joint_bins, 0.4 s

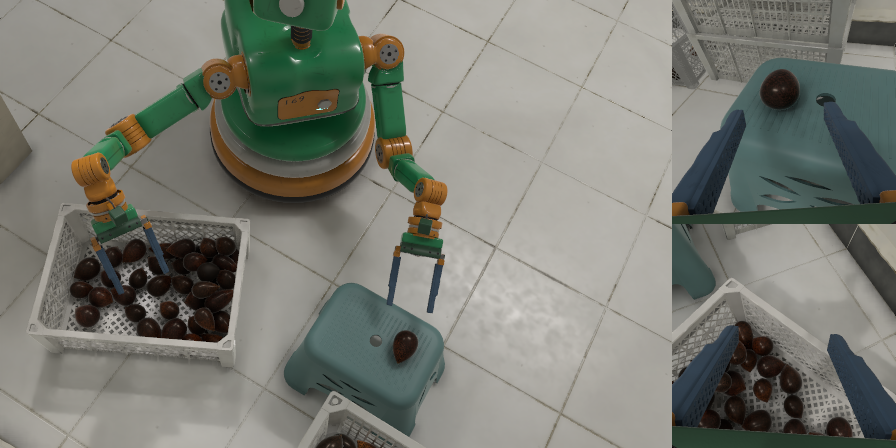R joints 40 67 7 80 77 -92 157, 442 -405 298, 68 18 -71, 26 -97 0, 80. L joints 44 -2 4 85 23 -68 156, 599 100 258, 83 -38 -40, -41 -91 0, 70. Torso joints 28. Camera 1028 -263 1596, -42 17 -89, 25 97 7

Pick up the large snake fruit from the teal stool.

128 128 128 128 128 128 128 255 178 122 128 7 139 193 96 204 128
